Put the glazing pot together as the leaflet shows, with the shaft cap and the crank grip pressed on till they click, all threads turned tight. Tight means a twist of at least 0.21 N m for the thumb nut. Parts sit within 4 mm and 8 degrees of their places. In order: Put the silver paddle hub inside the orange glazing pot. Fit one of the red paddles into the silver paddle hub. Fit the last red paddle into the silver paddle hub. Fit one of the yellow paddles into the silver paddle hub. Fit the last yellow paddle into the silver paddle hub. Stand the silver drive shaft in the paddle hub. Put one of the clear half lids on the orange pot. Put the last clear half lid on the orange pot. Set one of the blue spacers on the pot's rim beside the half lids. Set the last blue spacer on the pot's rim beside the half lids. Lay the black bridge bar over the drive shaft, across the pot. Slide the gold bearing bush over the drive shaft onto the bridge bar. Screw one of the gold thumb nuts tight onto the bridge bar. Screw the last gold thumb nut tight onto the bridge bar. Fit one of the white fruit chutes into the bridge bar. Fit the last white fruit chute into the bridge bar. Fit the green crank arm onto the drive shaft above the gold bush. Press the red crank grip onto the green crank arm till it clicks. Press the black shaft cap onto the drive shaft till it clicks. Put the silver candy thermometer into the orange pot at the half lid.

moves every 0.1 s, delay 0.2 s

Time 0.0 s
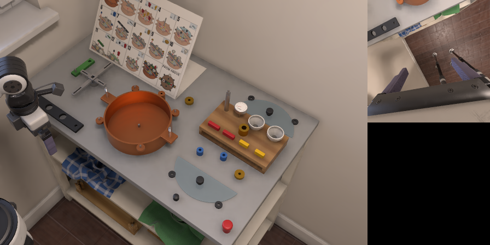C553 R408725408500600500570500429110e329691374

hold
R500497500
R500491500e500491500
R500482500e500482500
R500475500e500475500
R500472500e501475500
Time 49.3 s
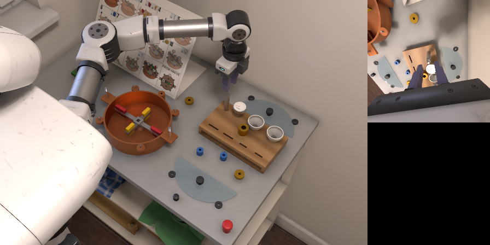C553 R537744472500600500563500578029e448689459

R500527501
R500529500
R500528500
R500524500
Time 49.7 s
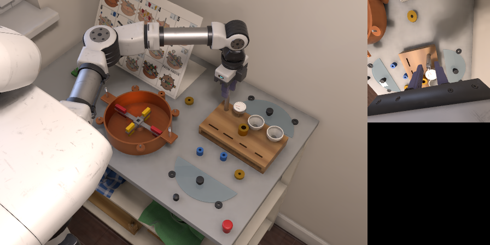C553 R537756472500600500562500579029e448694460

R500518500
R500509500
hold
hold
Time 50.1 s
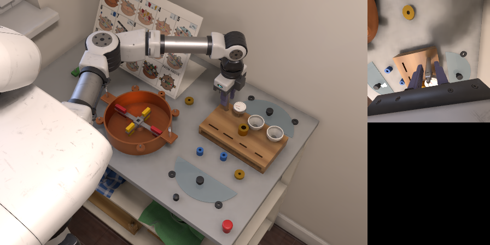C553 R537762472500600500562500579029e448698460

R500500500501500500471
hold
hold
hold
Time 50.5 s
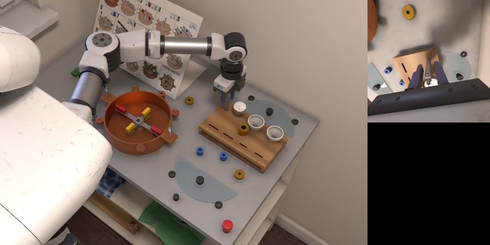C553 R537762472500600501562500579014e448698460

hold
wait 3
R500490500
R500480500
R498466500500502500500
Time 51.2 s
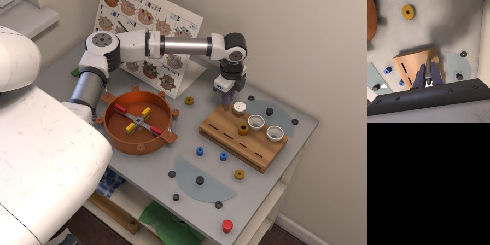C553 R537762472500600500562500579014e448697460

R493460499499505500500
R477463496500514500500
R460474493500524500500
R448485492500531500500
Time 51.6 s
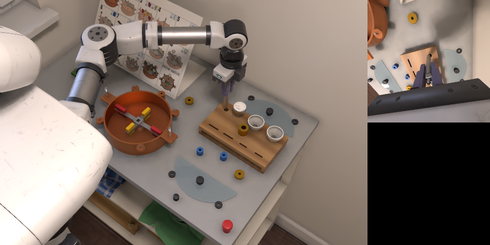C553 R533748471500600500568500573014e444690460

R445491492499533500500e444501498
R444495491499534500500e443504495
R443496491500535501500e444506492
R443496491500535501500e446505489
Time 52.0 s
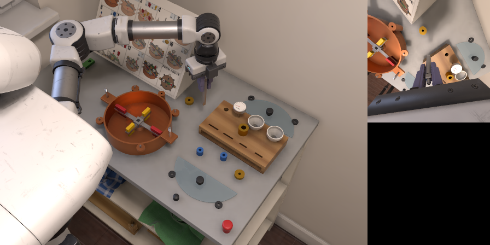C553 R509743467501600500595499531014e422690460

R443497491500535501500e446504485
R444498491500535500500e445506481
R444500491500534500500
R447504491500532500500
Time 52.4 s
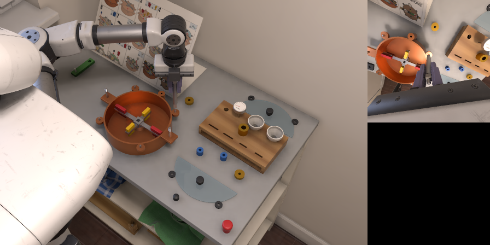C553 R487742463501600501599499483014e400691454

R451508492500530501500
R460514494500525501500
R469519495499519501500
R482520497499511500500
